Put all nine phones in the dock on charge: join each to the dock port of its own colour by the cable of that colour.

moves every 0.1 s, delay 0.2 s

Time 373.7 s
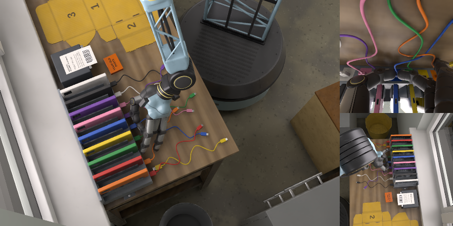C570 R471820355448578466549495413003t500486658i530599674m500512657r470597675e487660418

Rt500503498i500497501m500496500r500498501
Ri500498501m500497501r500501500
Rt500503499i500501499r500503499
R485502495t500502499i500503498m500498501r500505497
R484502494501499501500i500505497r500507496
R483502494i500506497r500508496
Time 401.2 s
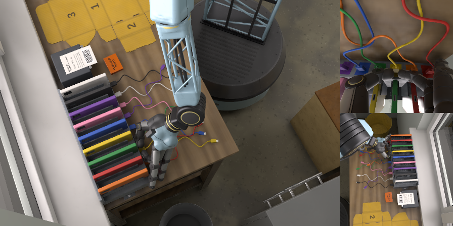C570 R476819332444578474542500409008t500483659i530607671m500514661r470626655e499664405

Ri500507495
Ri500507495
R495500498t500511494i500503498m500483491
R498500499t500501500i500498501m500499500
R499500500t500499500m500501500
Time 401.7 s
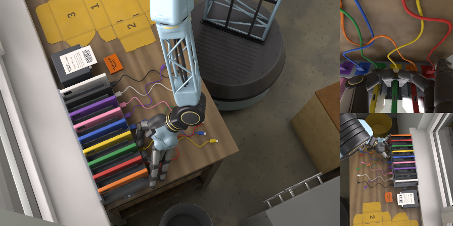C570 R476819332443578474541500409008t500482659i530612668m500514661r470626655e499664405

R499500500
Rt500498500i500497502m500502500
Rt500497500i500497502
Rt500493500i500497502m500505500
Ri500499501m500504500
Rt500493501
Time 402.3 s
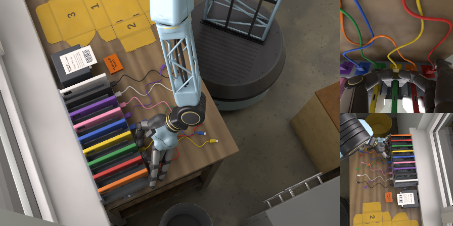C570 R476819332443578474541500409011t500481658i530607671m500515661r470626655e499664404

R502496501i500501500m500501500
R505489502i500502499
R511480505499497502500t500500501i500505497e504482507
R518473510499492506500t500504500i500511492r500499501e509477507
R520473513498485512500t500505499i500512491m500500499e513479503
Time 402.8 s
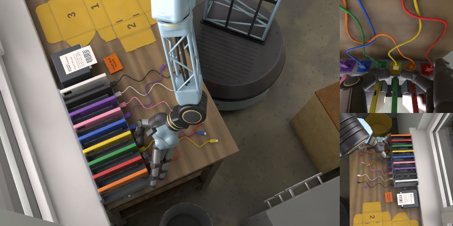C570 R477816332443578474542500409021t500474659i530607671m500519661r470626655e500662405

R521479512498479517500i500508494r500499501e513488498
R518485511497475520500i500505496e508498495
R516488511496472520500i500505495e504503495
R516489511496470520500t500501500i500505495e500506496
R515491510497469519500m500499500e496508498
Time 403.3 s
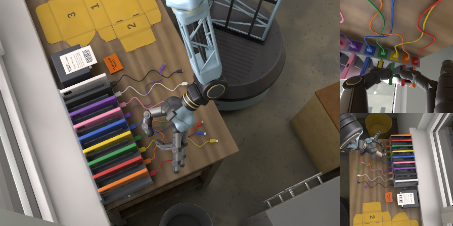C570 R486804337438561451568510427017t500479658i530618663m500519660r470625656e505654406

R514492509497468518500i500508493e493508500
R513493510498468516500e491506503
R513495510499468514500i500505496e489504506
R511495509500467513500i500502498
R511496508501467512500
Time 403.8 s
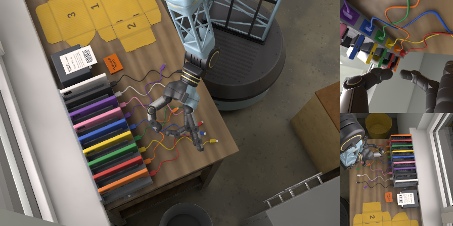C570 R494799342459542419590533471016t500479658i530624657m500518660r470625657e503656406

R511497509502467511500
R511498508503467511500e499492506
R510499508505467510500e512489498
R511500506507466509500e516487496
R512501506509466509500
